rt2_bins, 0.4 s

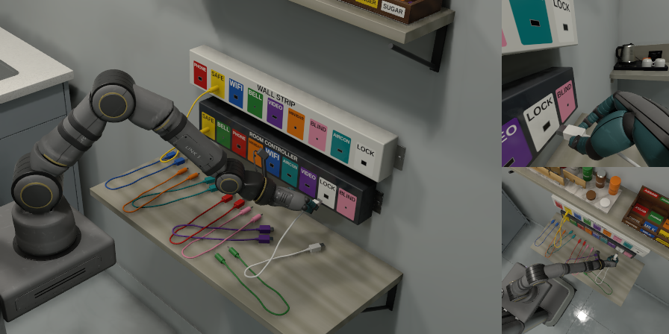R 543 -359 140, 78 -1 -62, 4 -100 6, 3, tips 14 29 104, 13 52 105, 6 37 53. Base. Camera -531 -1205 1139, 60 58 -55, 71 -70 3

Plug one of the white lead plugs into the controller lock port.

0 138 128 128 126 137 132 255 128 128 128 128 128 128 128 128 128 128 128 128
